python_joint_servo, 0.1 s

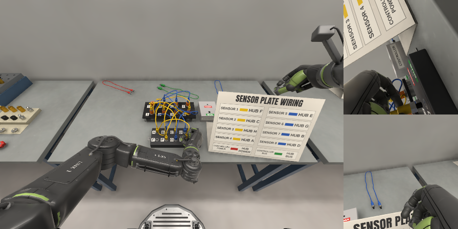R joints 39 61 -2 122 56 -101 75, 467 -357 341, 30 36 -88, 77 -64 0, 11, tips 18 29 107, 17 66 108, 7 44 74, -10 40 66, -21 39 59. L joints 54 4 -102 97 -19 -87 22, 463 -70 71, 79 46 -41, -50 87 1, 2, tips 18 -34 106, 19 -57 108, 7 -45 63, -10 -44 55, -22 -42 51. Torso joints 452. Base. Head 0 48. Camera 101 -3 619, 67 0 -74, 0 -100 0
right.servo_j([0.677, 1.057, -0.040, 2.132, 0.970, -1.758, 1.311])
right.gripper.move(0.011)
right.move_thumb(0.018, 0.029, 0.107)
right.move_index(0.017, 0.066, 0.108)
right.move_middle(0.007, 0.044, 0.074)
right.move_ring(-0.010, 0.040, 0.066)
right.move_little(-0.021, 0.039, 0.059)
left.servo_j([0.939, 0.075, -1.782, 1.697, -0.332, -1.525, 0.390])
left.gripper.move(0.002)
left.move_thumb(0.018, -0.034, 0.106)
left.move_index(0.019, -0.057, 0.108)
left.move_middle(0.007, -0.045, 0.063)
left.move_ring(-0.010, -0.044, 0.055)
left.move_little(-0.022, -0.042, 0.051)
torso.move(0.452)
base.move(0.000, 0.000, 0.000)
head.move(0.000, 0.839)

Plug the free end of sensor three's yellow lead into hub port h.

right.move_index(0.018, 0.066, 0.107)
right.move_ring(-0.010, 0.040, 0.065)
left.servo_j([0.938, 0.078, -1.784, 1.698, -0.334, -1.523, 0.391])
left.gripper.move(0.000)
left.move_thumb(0.017, -0.040, 0.103)
left.move_index(0.020, -0.050, 0.104)
left.move_ring(-0.010, -0.043, 0.055)
head.move(-0.001, 0.837)
